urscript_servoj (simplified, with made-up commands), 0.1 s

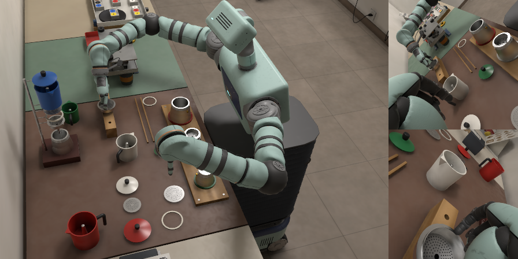R joints 92 64 -70 83 -81 74 112, 595 -166 84, -1 0 -100, 18 98 0, 35, tips 13 7 96, 12 74 99, 5 37 55. L joints 88 94 -46 91 -82 113 89, 473 328 256, 0 0 -100, -8 100 0, 52, tips 13 5 104, 12 -84 105, 5 -37 62. Torso joints 148. Base. Camera 655 1101 1177, -23 -67 -70, -96 28 4
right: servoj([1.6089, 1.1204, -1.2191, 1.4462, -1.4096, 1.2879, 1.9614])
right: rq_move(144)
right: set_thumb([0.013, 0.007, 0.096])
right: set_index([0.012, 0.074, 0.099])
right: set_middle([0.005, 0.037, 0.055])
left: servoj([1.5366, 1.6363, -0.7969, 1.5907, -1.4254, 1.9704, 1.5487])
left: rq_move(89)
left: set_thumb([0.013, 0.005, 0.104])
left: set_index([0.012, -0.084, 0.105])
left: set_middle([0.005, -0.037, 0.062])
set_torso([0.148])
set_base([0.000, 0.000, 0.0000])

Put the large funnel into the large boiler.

right: servoj([1.6287, 1.1253, -1.2169, 1.4463, -1.4099, 1.3081, 1.9649])
right: rq_move(191)
right: set_thumb([0.013, 0.017, 0.095])
right: set_index([0.013, 0.061, 0.097])
right: set_middle([0.005, 0.037, 0.054])
left: servoj([1.5363, 1.6373, -0.7965, 1.5916, -1.4247, 1.9701, 1.5488])
left: rq_move(90)
left: set_thumb([0.012, 0.005, 0.104])
left: set_index([0.013, -0.084, 0.105])
set_base([0.000, 0.000, -0.0001])
